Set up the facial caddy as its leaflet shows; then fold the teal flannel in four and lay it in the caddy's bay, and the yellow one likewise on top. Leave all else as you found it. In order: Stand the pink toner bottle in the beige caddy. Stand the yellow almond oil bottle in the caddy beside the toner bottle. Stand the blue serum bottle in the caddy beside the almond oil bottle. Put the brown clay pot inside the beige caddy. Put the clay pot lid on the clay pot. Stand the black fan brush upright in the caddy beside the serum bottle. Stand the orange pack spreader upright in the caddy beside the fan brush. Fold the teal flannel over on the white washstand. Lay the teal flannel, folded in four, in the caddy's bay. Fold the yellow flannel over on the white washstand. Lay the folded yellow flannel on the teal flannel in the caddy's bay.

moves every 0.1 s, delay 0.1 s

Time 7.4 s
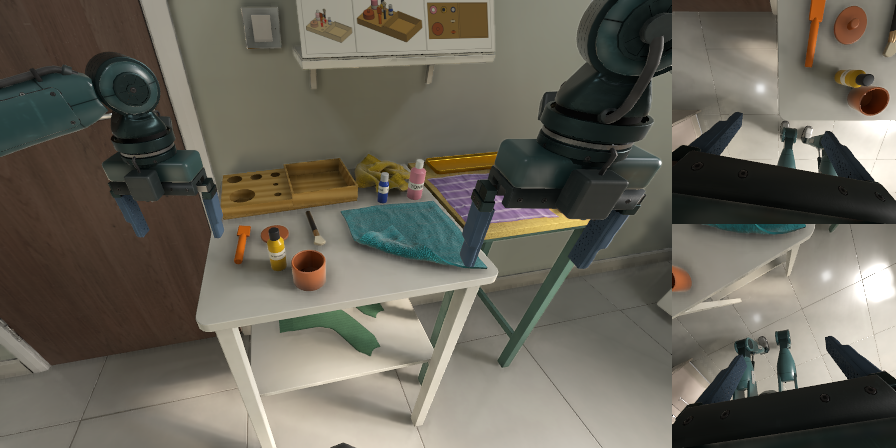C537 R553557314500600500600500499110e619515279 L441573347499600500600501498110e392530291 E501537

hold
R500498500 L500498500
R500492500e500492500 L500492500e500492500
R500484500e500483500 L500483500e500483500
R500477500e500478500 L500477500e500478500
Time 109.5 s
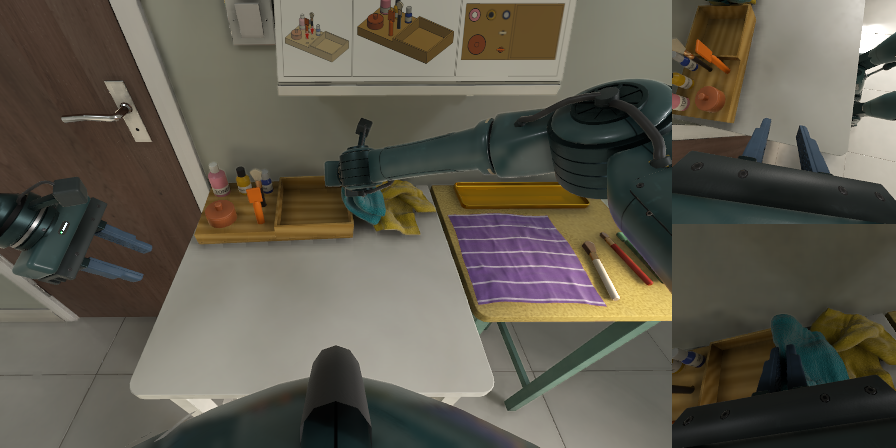C546 R507608397494564576600502506009e565536316 L427595325547585523501526403036e369539245 E500546

R465510499500500506500
R466511499500499506500
R468514498500499506500
R470516498500500506500
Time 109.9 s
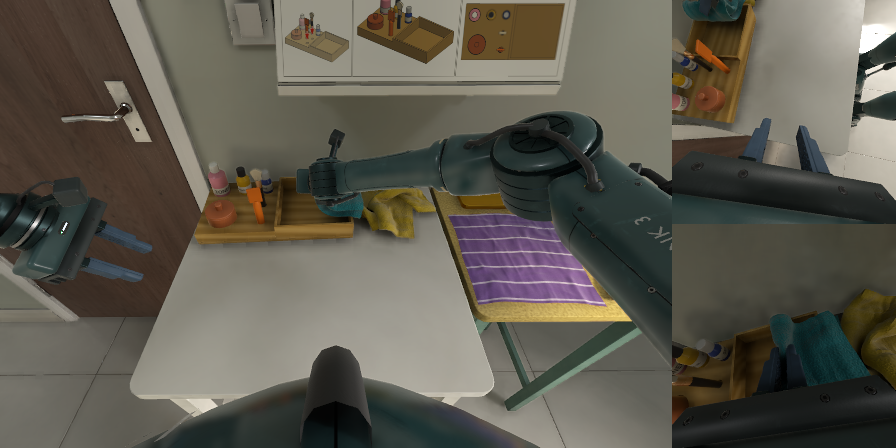C546 R491613396488564576599510507009e554543315 L427595325547585523501525403036e369539245 E500546

R474519498500500505500
R479522498500500504500
R486519499
R492513500500500501519
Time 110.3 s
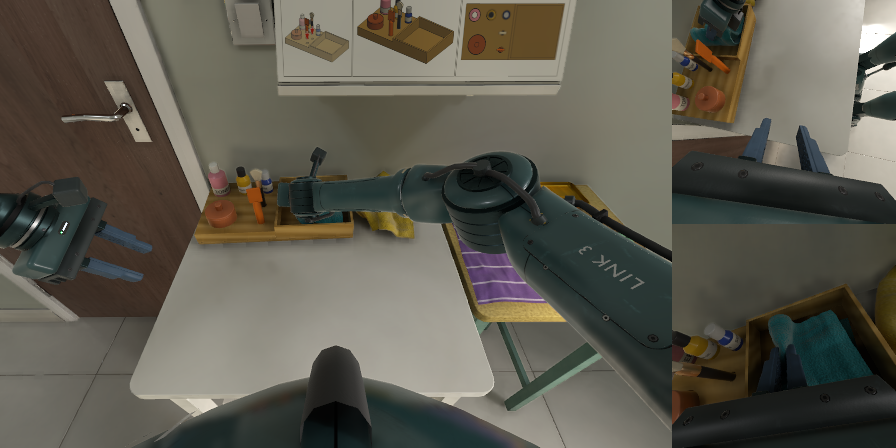C546 R480622395485563576598516506009e543552312 L427595325547585523501525403036e369539245 E500546

R497506500
hold
hold
hold
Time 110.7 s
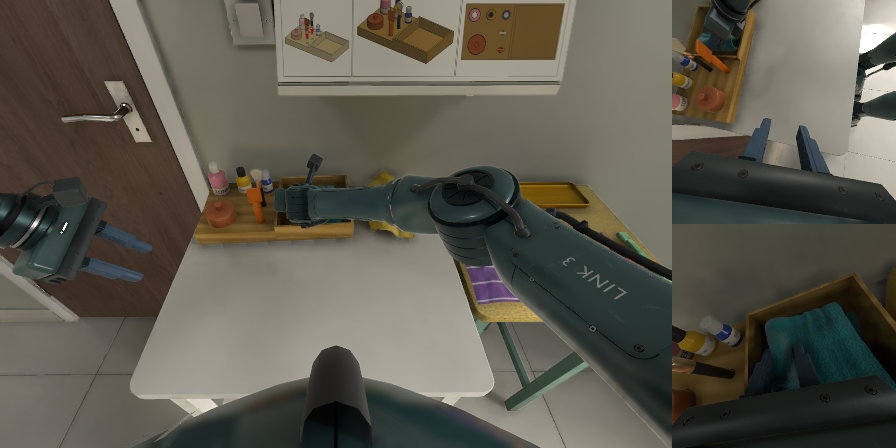C546 R479624395484563576598517506028e540555311 L427595325547585523501526403036e369539245 E500546

R500500500
hold
hold
R501496497500500501504
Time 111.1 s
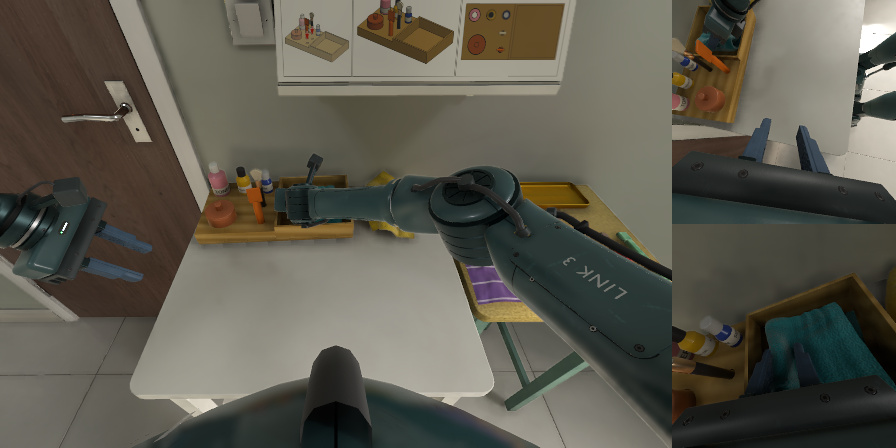C546 R479624395484563576598517506028e540555311 L427595325547585523501526403036e369539245 E500546

R502491492501501503500
R505484486503503505500
R509480480503505507506
R522483477499507509500e538480507
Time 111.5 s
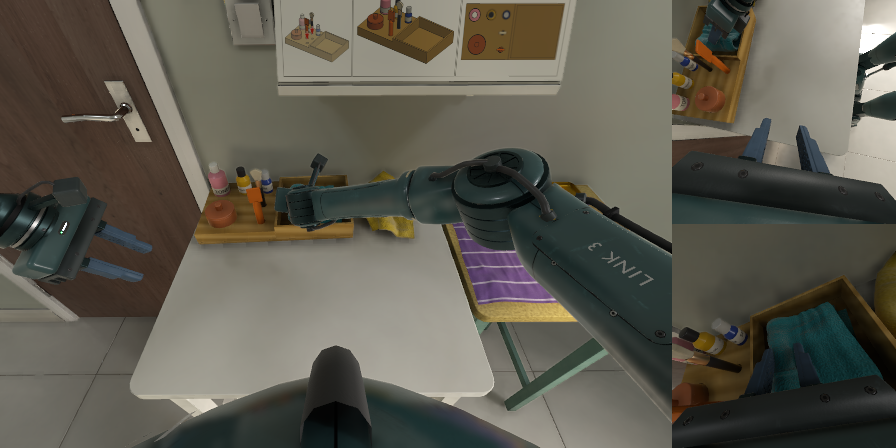C546 R480620391483561577598521505028e546551313 L427595325547585523501525403036e369539245 E500546

R535490477495508511500e546483505
R543498480492509511500
R545505482489510509500
R542507484487510507500
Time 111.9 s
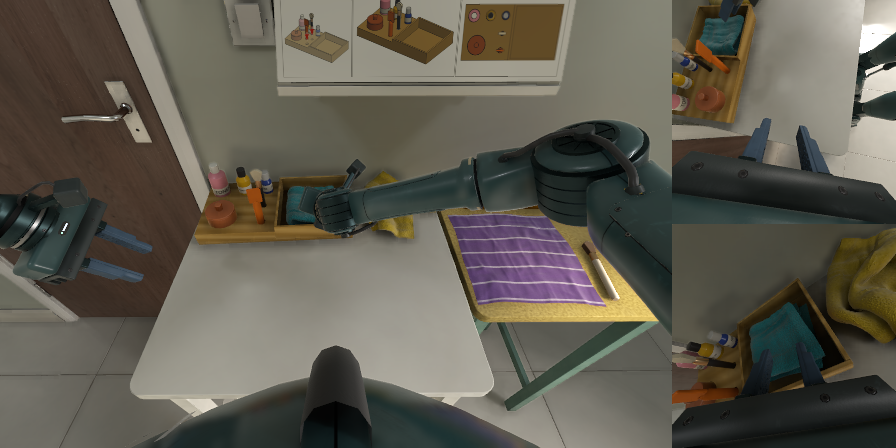C546 R496616381484564575592537489034e565545315 L427595325547585523501526403036e368539245 E500546

R538507485485509507500
R534506486484508506500
R531505487485508504500
R530505487485509504500
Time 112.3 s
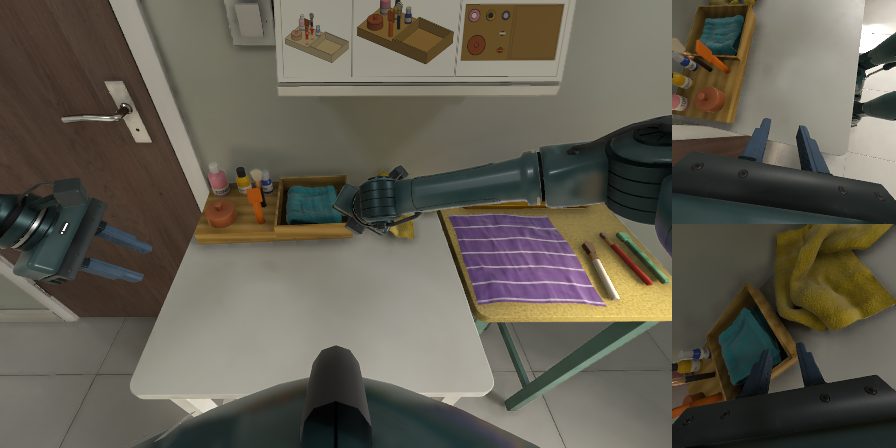C546 R513618374486578561586540468034e581542313 L427595325547585523501525403036e368539245 E500546

R530506486484509504500
R532505486484509503500
R533505486484509502500
R534505485485509501500
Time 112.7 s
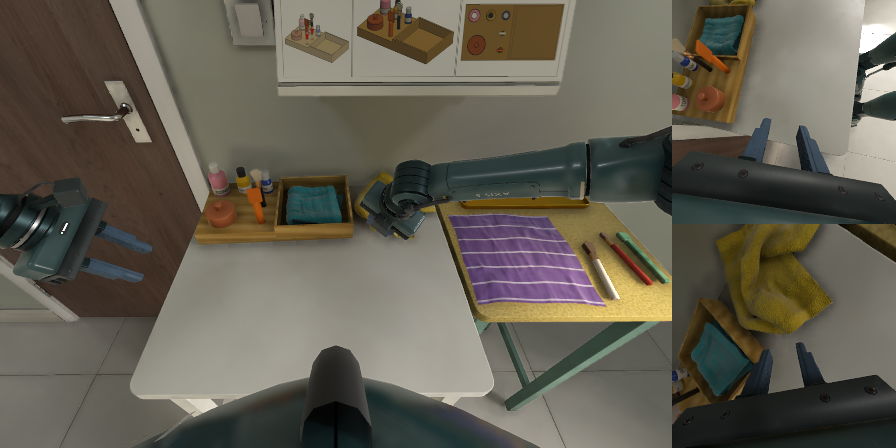C546 R527621368489590542578534448034e590539310 L427595325547585523501526403036e369539245 E500546

R534505485485510500500
R532505488485510500500e512497494
R528505493485510500500
R519504499486509500500 L500500500
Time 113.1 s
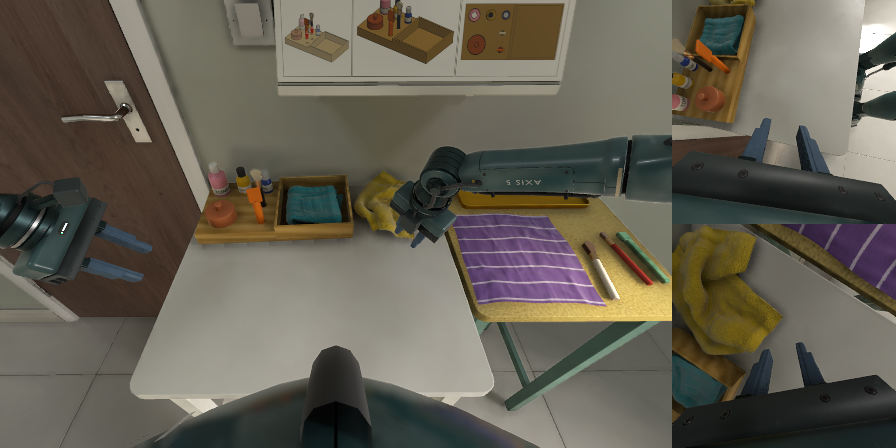C546 R541622363493597522569521430034e598538306 L427595325547585523501526403036e369539245 E500546

R510504504487509499500
R504503505491507499500
R501502504495504499500
hold
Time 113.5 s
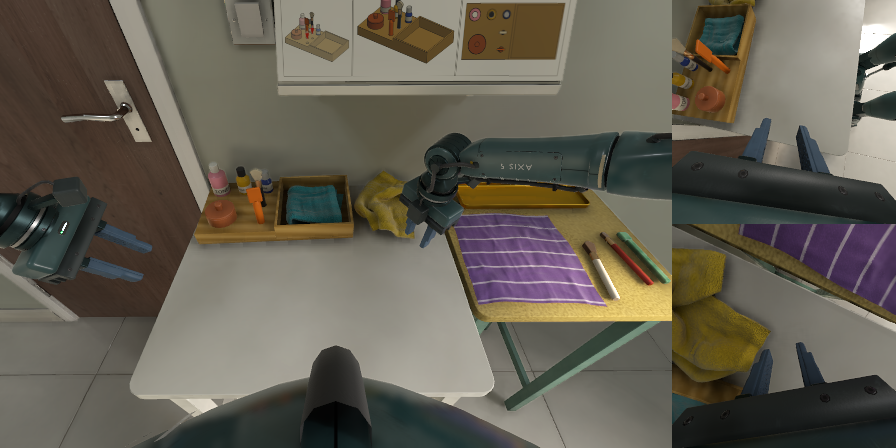C546 R545624364496600506560508420034e595540308 L427595325547585523501525403036e369539245 E500546

hold
hold
hold
hold
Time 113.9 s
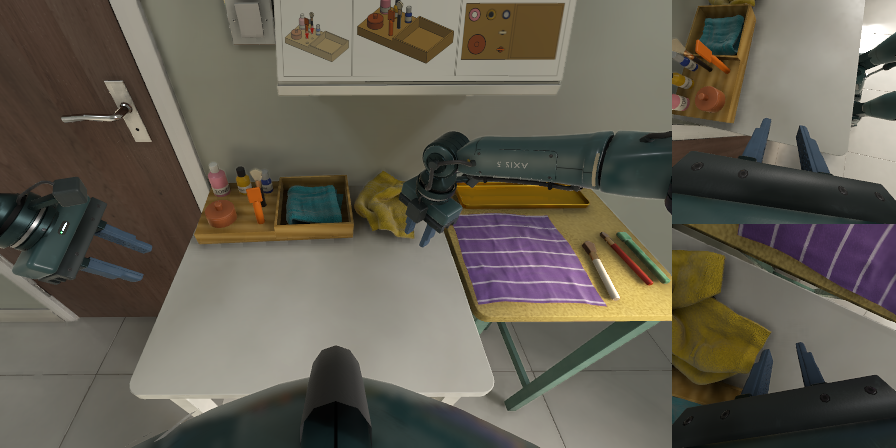C546 R545624364496600506559507420034e593541308 L427595325547585523501526403036e369539245 E500546

hold
hold
R500501504500500500503
R500503509
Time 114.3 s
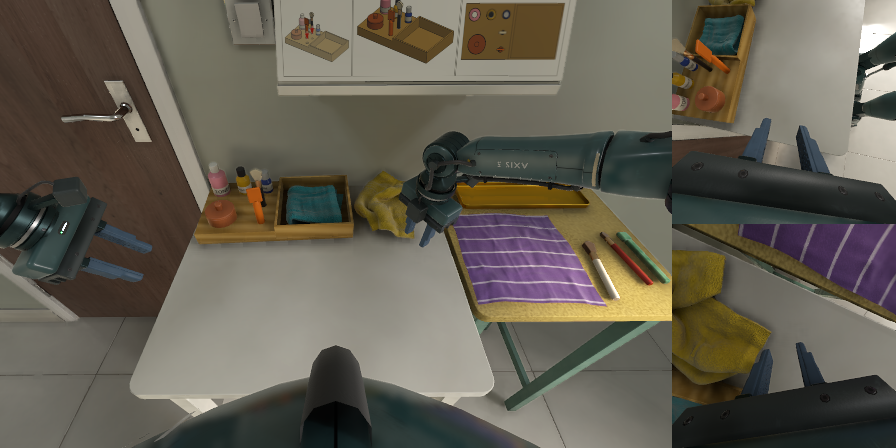C546 R545624364496600506559507420034e593541308 L427595325547585523501526403036e369539245 E500546

R500507515
R501510519
R501514516
R501516509500500500500
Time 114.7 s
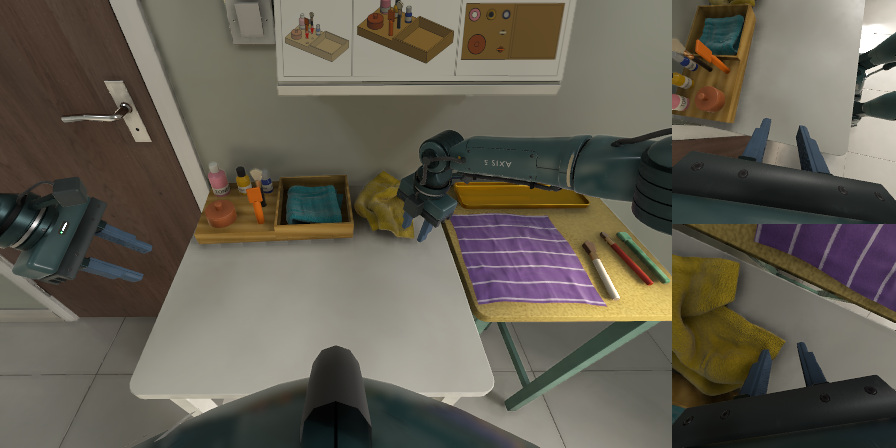C546 R546627371496600506559507420037e588544310 L427595325547585523501525403036e369539245 E500546

R500514504
R499510501
R500505500
hold
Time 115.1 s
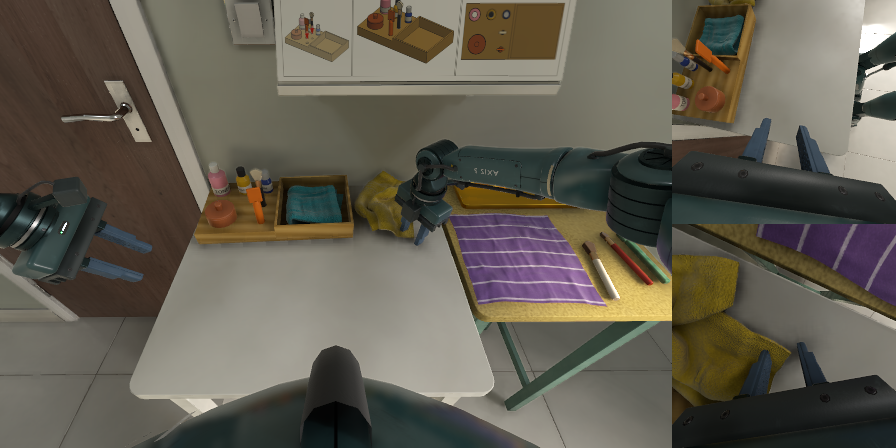C546 R545633373496600506559507420037e585548311 L427595325547585523501526403036e369539245 E500546

hold
R500501500500500500463
hold
hold
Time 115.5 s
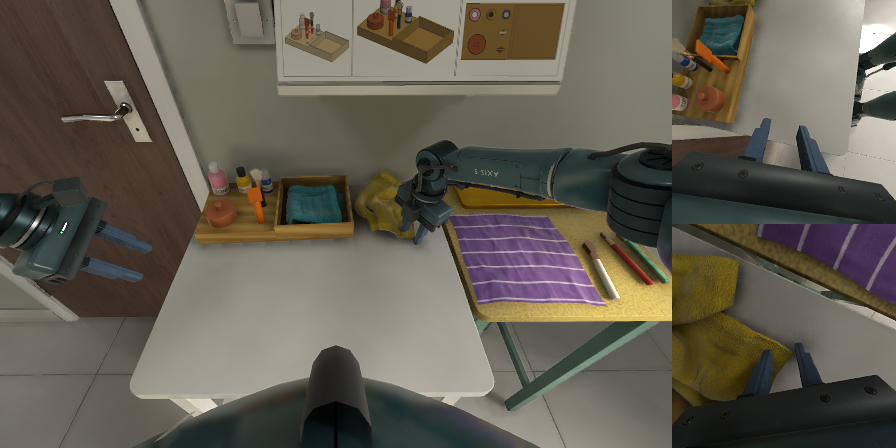C546 R545633373496600506559507420026e585548311 L427595325547585523501526403036e369539245 E500546

hold
hold
hold
R501501499
